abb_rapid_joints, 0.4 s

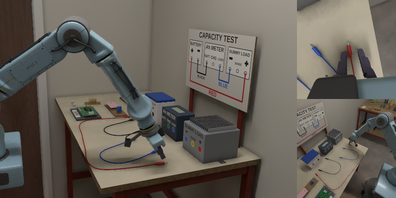R joints 24 48 11 100 -20 11 2, 652 -159 51, 42 -4 -91, -11 -99 0, 26. Torso joints 515. Base. Camera 183 -1134 551, 38 89 -27, 92 -39 3
MoveAbsJ [23.6,47.5,10.6,99.7,-19.7,10.6,1.6], vmax, fine, tool0;
g_MoveTo 25.7;
Set_torso [514.7];
Set_base [0.0,0.0,0.0];

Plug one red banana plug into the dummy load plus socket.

MoveAbsJ [21.9,50.0,8.7,99.2,-18.6,7.6,3.4], vmax, fine, tool0;
Set_base [-0.1,0.0,0.0];
